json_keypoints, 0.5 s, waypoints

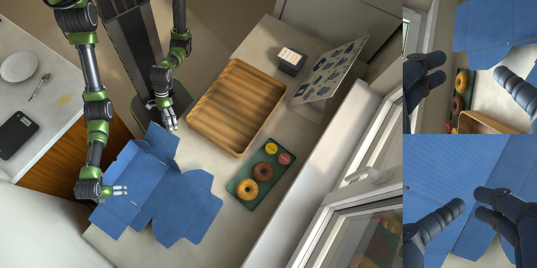R 608 -471 899, 18 53 -83, 38 74 55, 9, tips 0 -14 145, 12 12 146, -12 12 146. L 526 -142 1037, 88 -29 -38, -44 -19 -88, 49, tips 0 34 145, 12 -32 147, -12 -33 147. Base. Camera 999 -258 2120, -32 18 -93, 56 83 -3
{"right": {"points": [586.5, -534.8, 999.0, 602.6, -482.1, 891.4, 613.6, -460.9, 907.3], "thumb": [0.0, -13.5, 145.4], "index": [11.5, 12.5, 146.4], "middle": [-11.5, 12.1, 146.3]}, "left": {"points": [420.5, -107.4, 1083.3, 510.3, -149.0, 1007.2, 541.0, -135.9, 1067.7], "thumb": [0.0, 33.7, 145.3], "index": [11.5, -32.5, 147.1], "middle": [-11.5, -32.6, 147.1]}, "base": [0.0, 0.0, 0.000]}

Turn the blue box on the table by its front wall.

{"right": {"points": [465.9, -544.8, 1021.1, 512.6, -504.9, 915.5, 537.4, -481.5, 944.9], "thumb": [0.0, -22.5, 145.4], "index": [11.5, 21.1, 146.4], "middle": [-11.5, 20.9, 146.3]}, "left": {"points": [486.9, -109.3, 1118.7, 566.4, -151.1, 1033.2, 602.3, -120.3, 1074.7], "thumb": [0.0, 31.2, 145.4], "index": [11.5, -30.6, 146.8], "middle": [-11.5, -30.7, 146.8]}}
